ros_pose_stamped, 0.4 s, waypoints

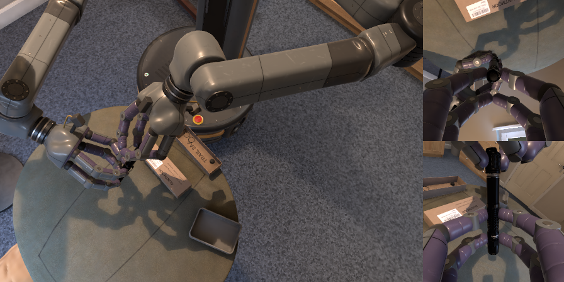R 647 293 101, -31 88 -37, 74 46 49, 11, tips 22 -15 175, 22 15 175, -22 16 175, -22 -18 175. L 601 304 193, 59 -14 -79, 38 92 12, 16, tips 22 17 176, 22 -18 176, -22 -9 172, -22 8 172. Camera 731 563 894, -35 -19 -92, -67 74 10
right_pose: {position: {x: 0.6470, y: 0.2931, z: 0.1010}, orientation: {x: -0.278, y: -0.779, z: -0.437, w: 0.353}}
right_gripper: {position: 0.0114}
right_thumb: {thumb_x: 0.0219, thumb_y: -0.0153, thumb_z: 0.1754}
right_index: {index_x: 0.0221, index_y: 0.0153, index_z: 0.1746}
right_middle: {middle_x: -0.0221, middle_y: 0.0158, middle_z: 0.1748}
right_ring: {ring_x: -0.0221, ring_y: -0.0179, ring_z: 0.1750}
left_pose: {position: {x: 0.6008, y: 0.3040, z: 0.1926}, orientation: {x: 0.206, y: 0.924, z: -0.005, w: 0.321}}
left_gripper: {position: 0.0156}
left_thumb: {thumb_x: 0.0218, thumb_y: 0.0170, thumb_z: 0.1760}
left_index: {index_x: 0.0221, index_y: -0.0178, index_z: 0.1756}
left_middle: {middle_x: -0.0221, middle_y: -0.0094, middle_z: 0.1722}
left_ring: {ring_x: -0.0221, ring_y: 0.0078, ring_z: 0.1719}

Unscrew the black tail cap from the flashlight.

right_pose: {position: {x: 0.6470, y: 0.2934, z: 0.1009}, orientation: {x: -0.279, y: -0.780, z: -0.436, w: 0.352}}
right_gripper: {position: 0.0001}
right_thumb: {thumb_x: 0.0217, thumb_y: 0.0095, thumb_z: 0.1634}
right_index: {index_x: 0.0231, index_y: -0.0199, index_z: 0.1546}
right_middle: {middle_x: -0.0211, middle_y: -0.0222, middle_z: 0.1528}
right_ring: {ring_x: -0.0211, ring_y: 0.0171, ring_z: 0.1570}
left_pose: {position: {x: 0.6013, y: 0.3222, z: 0.1903}, orientation: {x: -0.217, y: 0.922, z: -0.144, w: 0.285}}
left_gripper: {position: 0.0009}
left_thumb: {thumb_x: 0.0218, thumb_y: 0.0078, thumb_z: 0.1726}
left_index: {index_x: 0.0221, index_y: -0.0057, index_z: 0.1716}
left_middle: {middle_x: -0.0221, middle_y: -0.0077, middle_z: 0.1715}
left_ring: {ring_x: -0.0221, ring_y: 0.0061, ring_z: 0.1711}
